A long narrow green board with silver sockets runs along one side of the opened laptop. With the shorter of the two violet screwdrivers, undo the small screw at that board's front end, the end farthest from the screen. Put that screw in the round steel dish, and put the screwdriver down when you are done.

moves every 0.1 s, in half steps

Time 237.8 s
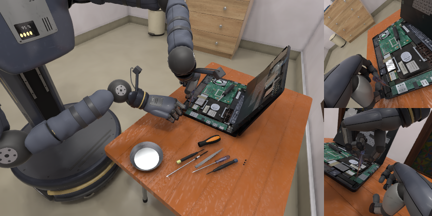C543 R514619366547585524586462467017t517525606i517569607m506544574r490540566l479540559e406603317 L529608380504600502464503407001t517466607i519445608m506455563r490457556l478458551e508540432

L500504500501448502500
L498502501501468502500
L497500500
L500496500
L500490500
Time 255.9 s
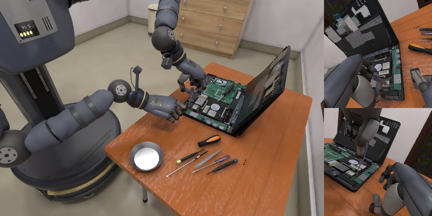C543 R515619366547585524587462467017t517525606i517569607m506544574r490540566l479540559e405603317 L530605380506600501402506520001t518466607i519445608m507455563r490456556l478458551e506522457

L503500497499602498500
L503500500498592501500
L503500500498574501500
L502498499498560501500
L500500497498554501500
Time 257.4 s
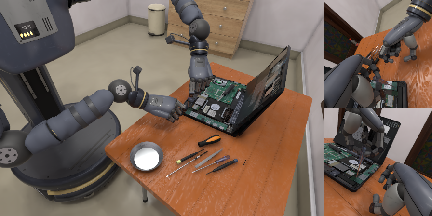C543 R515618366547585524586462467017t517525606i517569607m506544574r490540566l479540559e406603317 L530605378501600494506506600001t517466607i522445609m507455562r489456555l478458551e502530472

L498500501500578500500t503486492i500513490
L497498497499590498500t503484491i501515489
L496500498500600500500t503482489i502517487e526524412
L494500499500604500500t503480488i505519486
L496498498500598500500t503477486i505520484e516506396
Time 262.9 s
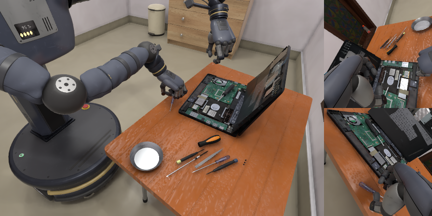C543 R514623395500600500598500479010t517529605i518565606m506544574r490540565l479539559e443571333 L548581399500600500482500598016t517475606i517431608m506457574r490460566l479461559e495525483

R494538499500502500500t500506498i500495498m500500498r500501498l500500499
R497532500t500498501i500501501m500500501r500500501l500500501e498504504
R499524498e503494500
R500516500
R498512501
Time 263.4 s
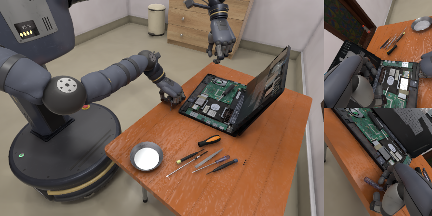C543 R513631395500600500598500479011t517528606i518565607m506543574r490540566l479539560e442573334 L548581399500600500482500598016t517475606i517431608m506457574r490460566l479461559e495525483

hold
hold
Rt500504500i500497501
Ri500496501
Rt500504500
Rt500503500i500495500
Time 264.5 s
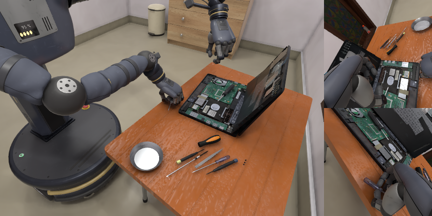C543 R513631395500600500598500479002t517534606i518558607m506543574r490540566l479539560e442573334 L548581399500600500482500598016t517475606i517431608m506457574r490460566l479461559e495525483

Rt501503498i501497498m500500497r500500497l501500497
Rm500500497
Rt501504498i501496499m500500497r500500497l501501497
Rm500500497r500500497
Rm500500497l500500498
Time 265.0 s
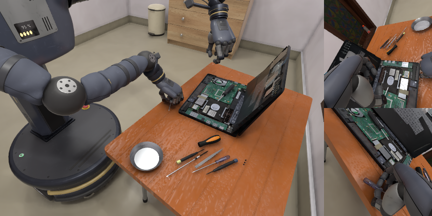C543 R513631395500600500598500479000t518535605i519557607m507544569r490540561l479540555e442573334 L548581399500600500482500598016t517475606i517431608m506457574r490460566l479461559e495525483

Rt500504499i500496499m500500497r500500497l500500498
Rm500500497l500500498
hold
Rm500500497r500501498l500501498
hold
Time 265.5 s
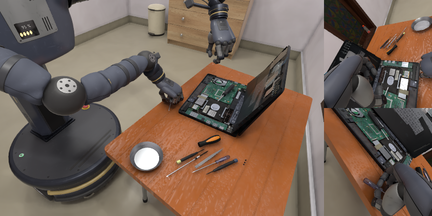C543 R513631395500600500598500479000t517535606i519556607m507544565r490541558l479541552e442573334 L548581399500600500482500598016t517475606i517431608m506457574r490460566l479461559e495525483

hold
Rm500501498r500501499l500501499
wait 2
R500498500r499501499
R500494500
R502486499
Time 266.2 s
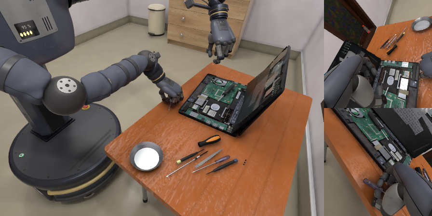C543 R513630395500600500598500479001t517535606i519556608m507545563r490542556l478542551e442573334 L548581399500600500482500598016t517475606i517431608m506457574r490460566l479461559e495525483

R500478497
R496462493
R493448488502502499500
R490442482510502497500
R489446480521502493500e494494443
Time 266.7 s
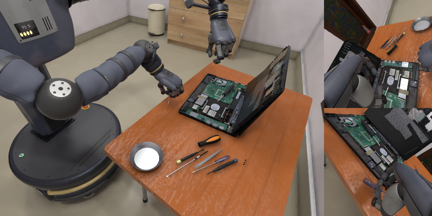C543 R512618392502600506597499477001t517535606i519556608m507545563r490542556l478542551e442571328 L548581399500600500482500598016t517475606i517431608m506457574r490460566l479461559e495525483

R491460476530504489500 L495498497500498500500
R488472476539506484500e467518426 L486496493
R487480475544508484500e457526426 L477494488500496500500
R488482476544506484500e448536434 L468492483500492500500
R488486479544506484500e440544446 L458492477500490500500
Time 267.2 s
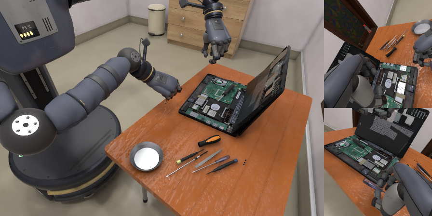C543 R509610387518589541595495471001t517535606i519556608m507545563r490542556l478542551e433576308 L542580396500600500477500597016t517475606i517431608m506457574r490460566l479461559e494524484

R489486478544506482500e435544452 L450490471500490500500
R488486476544508482500e431546461 L446488469500488500500
R487488477546508483500e429548470 L445488470500488500500
R489488480546506483500 L445488470500488500500
R489488480544506482500 L445490470500488500500
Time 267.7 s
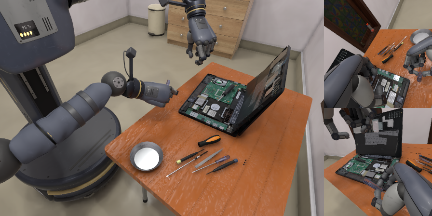C543 R507605382534560572592494462001t517535606i519556608m507545563r490542556l478542551e414588299 L527577388501600500467500594016t517475606i517431608m506457574r490460566l479461559e493521485

R489488480544506482500 L446496469498488501500
R489488480544506482500 L447500471498488501500
R490488482544508484500 L447506471500488500500
R490488482544508484500 L447512471500488500500e512488477
R490490482543506483500 L447516471501488502500e516488472
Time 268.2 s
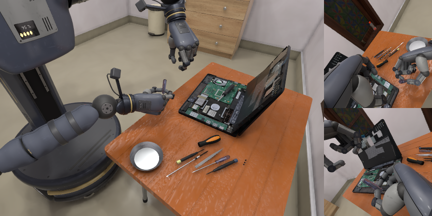C543 R504600377546520587589497454001t517535606i519556608m507545563r490542556l478542551e395602304 L512578379501600500456500590016t517475606i517431608m506457574r490460566l479461559e495519482

R490490485540506483500 L450516474501490502500e516492472
R494492489531506487500 L458516477500490500500e514494473
R496494495519504492500 L466512481498492501500
R497498497510502497500 L476508486498494501500
L484506493
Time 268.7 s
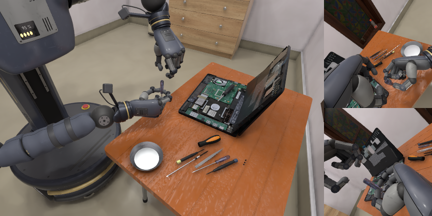C543 R503598375549497587587500451001t517535606i519556608m507545563r490542556l478542551e386609313 L503582374500600500450500586016t517475606i517431608m506457574r490460566l479461559e499517475

L492502496
hold
L500500500
hold
L500502500
L500514500
L500526500
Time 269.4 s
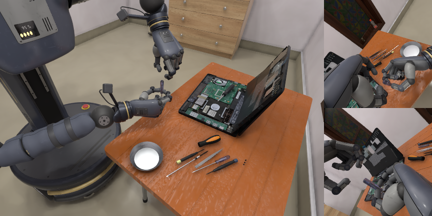C543 R503598375549497587587500451001t517535606i519556608m507545563r490542556l478542551e386609314 L502583374500600500450500586016t517475606i517431608m506457574r490460566l479461559e499518474

L500536500
L499540498
Ri501495497r500501499 L499536498
L500528500
L501520502
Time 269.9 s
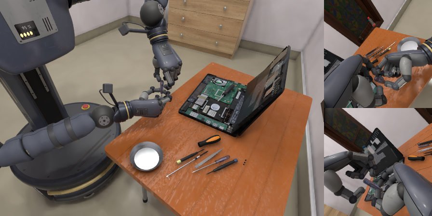C543 R503598375549497587587500451001t517535606i519556607m507545563r490543556l478542551e386609314 L502593374500600500450500586016t517475606i517431608m506457574r490460566l479461559e501523473

L500512500
L500506500
hold
hold
Lt500497500i500505500
Lt501496500i501505500
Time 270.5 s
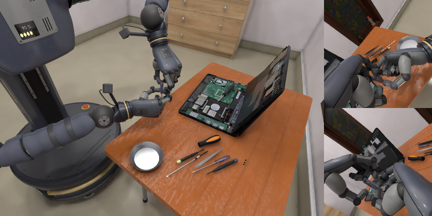C543 R503598375549497587587500451001t517535606i519556607m507545563r490543556l478542551e386609314 L502595374500600500450500586015t517475606i517432608m506457574r490460566l479461559e501524472

Li501505500
Lt500497500i501505500
Li501505500
Lt500498500i501505500
Lt500497500i500505500
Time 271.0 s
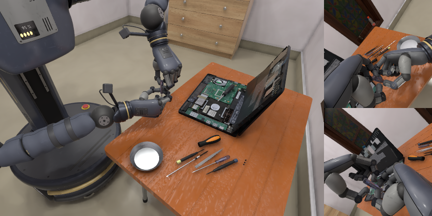C543 R503598375549497587587500451001t517535606i519556607m507545563r490543556l478542551e386609313 L502595374500600500450500586006t517470606i519440608m507457574r490460566l479461559e501524472

Lt500496500i500505500
Lt500496500i500500499
Lt500498500i500499499
Lt501498498i501504497m500500499
Lt501496497i502509496m500500497r500500497l500500498
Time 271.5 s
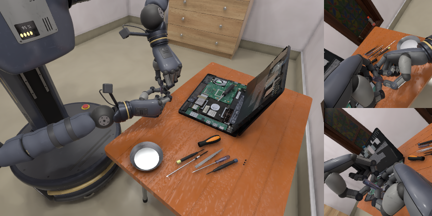C543 R503598375549497587587500451001t517535606i519556607m507545563r490543556l478542551e386609314 L502595374500600500450500586002t518466606i519442608m507457574r490460566l479461559e501524472

Lt501493496i502511495l501500497
Lm500500497r500500497
Lt501492496i501510495m500500497r500500497l501499497
Lm500500497r500500497
Lm500500497l500500498
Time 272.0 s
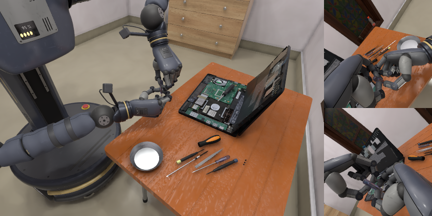C543 R503598375549497587587500451001t517534606i519555607m507545562r490543556l478542551e386609314 L502595374500600499450500586000t518466606i520444608m507456569r490460561l479460555e501524472

Lm500500497r500500497l500500498
hold
Lm500500497r500499497l500499498
hold
hold
Rt501502499i500498499 Lm500499498r500499499l500499499
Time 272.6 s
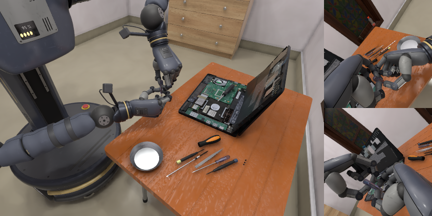C543 R503598375549497587587500451001t517534606i519555607m507545562r490543556l478542551e386609314 L502595374500600499450500586000t518465606i520444608m507456565r490459557l479460552e501524472

Rt500499500i500499500
Rt500498500i500502500
Rt500497500i500503500 Lm500499499r499499499l500499499
Rt500496500i500504500
Rt500493501i499509500m500499503r500499502l500499501
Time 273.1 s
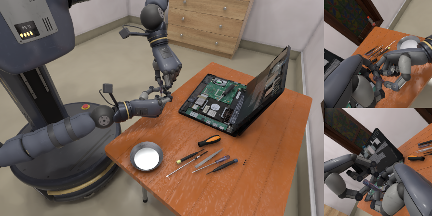C543 R503598375549497587587500451007t517530607i519559607m507545563r490543556l478542551e386609314 L502595374500600500450500586001t518465606i520444608m507455563r490458556l478458551e501524472

Rt499490500i498511500m500499506r500497503l500500503
Rt500494500r500498506l500499504
Rt500499499m500500506r500499504l501497504
Rm500500506l501498505
Rr500500502
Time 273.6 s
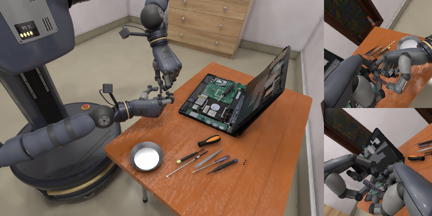C543 R503598375549497587587500451018t517524606i517569607m507543572r490541562l478539557e386609314 L502595374500600500450500586001t519465606i520444608m507455563r490458556l478458551e501524472

Rr500500502
R498500494m500500501r500500502l500500502
R492500484r500500502
R484500471r500500502
R477500462r500500502l501500500
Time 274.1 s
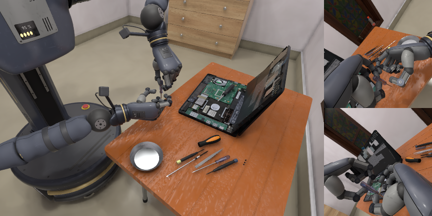C543 R501598371549497587587500451017t517524606i517569607m507543574r490540565l478539560e384608310 L502595374500600499450500586001t519465606i520444608m507455563r490458556l478458551e501524472

R475502461
R480502467
R488500479
R495500491
hold
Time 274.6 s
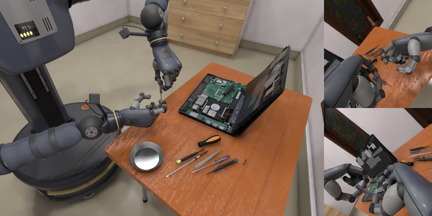C543 R497598365549497587587500451017t517524606i517569607m507543574r490540566l479539560e379606304 L502595374500600499450500586001t519465606i520444608m507455563r490458556l478458551e501524472

hold
R502502499493500501500 L506500501500508500500t501488494i502514491r500499500
R503502497486502501500 L511502501500518500500t501485492i503516489
R505504496474502503500 L518502503500534500500t501484491i503518488e494484508
R506508498465502505500 L525504505500546500500
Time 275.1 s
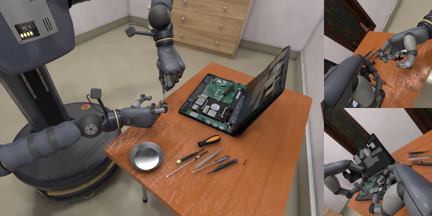C543 R498600364550511586586495450017t517524606i517569607m507543574r490540566l479539560e380605302 L505595374500600500467500594001t519465606i519444608m507455563r490457556l478458551e500522474

R507508496461504506500e525474464 L531502506500548500500
R507510496459504507500e529470466 L531502506500548500500e500504500
R507510496457504507500 L531502506499552498500e504532499
R509512498454502507500 L531504506500556500500
R509510498452502508500 L532504507498558501500
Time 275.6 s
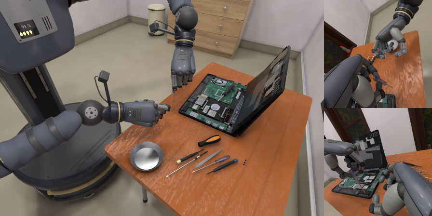C543 R500604363551547572586480453017t517524606i517569607m507543574r490540566l479539560e388597294 L514596376500600500515500599001t519466606i519445609m507455563r490457556l478458551e501525473

R509512498454504510500 L532502505497558500500
R510512500454504507500 L531502506497558500500
R508512501454504507500 L531504506500556500500
R510514500452504508500e551482502 L532504505500556500500
R513514503454504507500e555482507 L532504505499558498500e519510441
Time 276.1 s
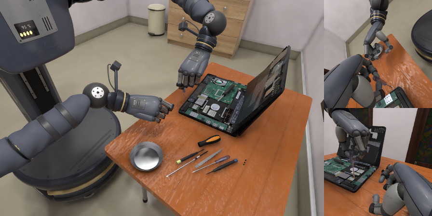C543 R503609361549577541586466461017t517524606i517569607m507543574r490540566l479539560e401592292 L523597378499600499564502577001t519466606i519445609m507455563r490457556l478458551e505533463

R519518505461502506500 L531506506499556498500e518506436
R527524511469502507500 L529508504500556500500e515508430
R540530517480502504500 L520518502500554500500
R548532520 L511530501502552499500
R541526518497500500500 L504528502502542499500
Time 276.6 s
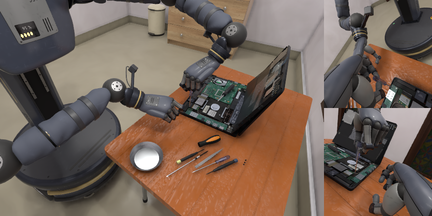C543 R512617364547585524587462467017t517524606i517569607m507543574r490540566l479539560e413591300 L529602378498600499593502536001t519466606i519445609m507455563r490457556l478458551e508536446

R526518512 L500522500500528500500
R514508507 L498512501500514500500
hold
L500500500
hold
hold
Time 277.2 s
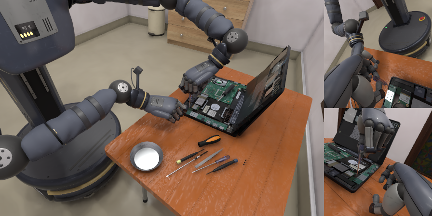C543 R515619365547585524586462468017t517524606i517569607m507543574r490540566l479539560e415591303 L528604378498600499596502527001t519466606i519445609m507455563r490457556l478458551e509538441

L501504502501500502500
L500508500504502505500
L500512500
L499510498501500502500
L500508500
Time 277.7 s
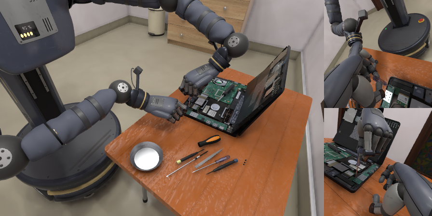C543 R515619365547585524586462468017t517524606i517569607m507543574r490540566l479539560e415591303 L528607379495600501596504526001t519466606i519445609m507455563r490457556l478458551e509540439

L500506500
L500506500
L500506500
hold
hold
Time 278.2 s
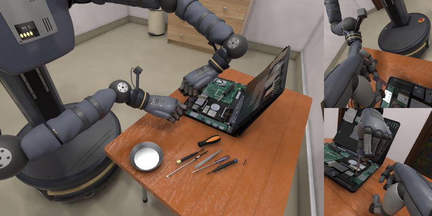C543 R515619365547585524586462468017t517524606i517569607m507543574r490540566l479539560e415591303 L528607378495600501596504526001t519466606i519445609m507455563r490457556l478458551e508541439

hold
L500506500
L500506500500496500500
L501506502500484500500t500484492i504518487e498494517
L501506502500468500500
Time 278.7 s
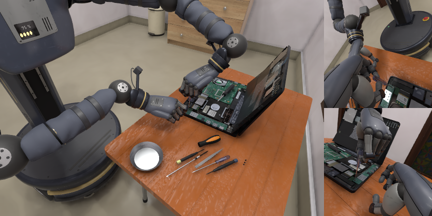C543 R515618365547585524586462468017t517524606i517569607m507543574r490540566l479539560e415591303 L529608378496600501594504534001t518466606i519445608m507455563r490457556l478458551e508540440

L501506502500448500500
L501506502500432500500
L503506503498426501500e490494579
L503506503498424501500
L503506503500424500500
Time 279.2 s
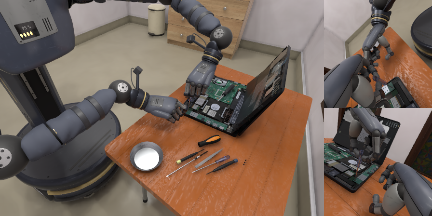C543 R515619366547585524586462468017t517524606i517569607m507543574r490540566l479539560e415591303 L529608378496600498554504584001t518466606i519445608m507455563r490457556l478458551e506538458

L501506502500424500500e481484565
L500506503500424500500
L501506504498426501500e484468547
L500506503498436501500
L500506503500446500500
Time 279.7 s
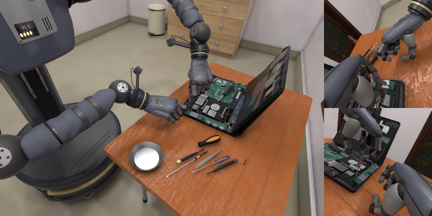C543 R515619366547585524586462468017t517524606i517569607m507543574r490540566l479539560e415591303 L530608379498600496492504600001t518466606i519445608m507455563r490457556l478458551e502531471

L500506503500450500500
L500506503500452500500e499472498
L497506503500456500500e496496508
L497506503500458500500e496522511
L498508501500450500500e496544517
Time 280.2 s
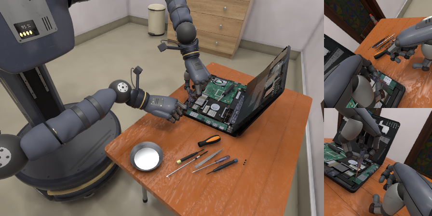C543 R515619366547585524586462468017t517524606i517569607m507543574r490540566l479539560e415591303 L530608379500600495451504587001t518466606i519445608m507455563r490457556l478458551e501527473

Re499502498 L500508503501438502500e498548507
L501506504500428500500e502538493
L503506503499424498500
L501506502500422500500
L498506501500422500500e521518447
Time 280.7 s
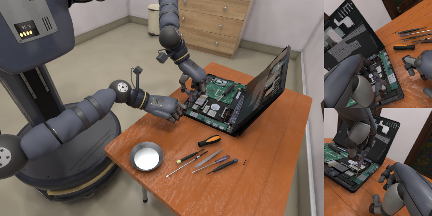C543 R515619366547585524586462468017t517524606i517569607m507543574r490540566l479539560e415591303 L530608379503600496407504537001t517466606i519445608m507455563r490457556l478458551e502537470

L498506501502424499500
L498506501503424500500
L498506501501424502500e518512428
L497506503500424500500e516504425
L497504503502424499500
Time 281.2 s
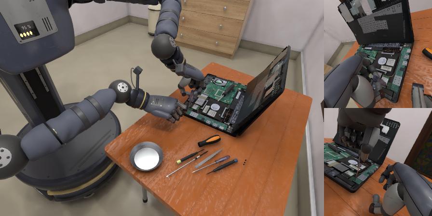C543 R515619366547585524586462468017t517524606i517569607m507543574r490540566l479539560e415591303 L530608380505600498406504467001t517466606i519445608m507455563r490457556l478458551e507540452

L498504501503424500500
L498506501501424502500e502522433
L496506501501424502500e502500436
L497506500501424502500e501492435
L497504500503424500500
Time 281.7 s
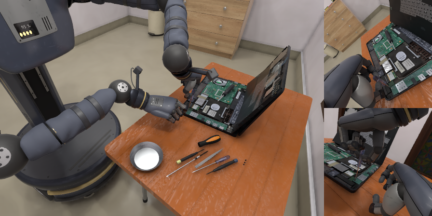C543 R515618365547585524586462468017t517524606i517569607m507543574r490540566l479539560e415591303 L529608380504600502450504413001t517466606i519445608m507455563r490457556l478458551e508542435

L497504500502432499500e495514460
L498506501500448500500
L500504500500466500500e498504481
L499500498501484502500
L500496500
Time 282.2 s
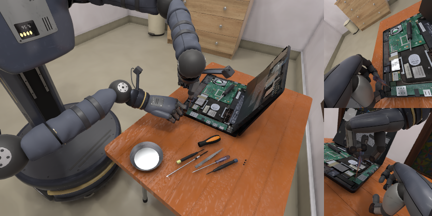C543 R515619365547585524586462468017t517524606i517569607m507543574r490540566l479539560e415591303 L529608380503600504483505402001t517466606i519445608m507455563r490457556l478458551e507543428

L498492501500498500500e501490502
L498488501e503480500
L500486500
R500500500 L500490500500512500500
L498494501500534500500
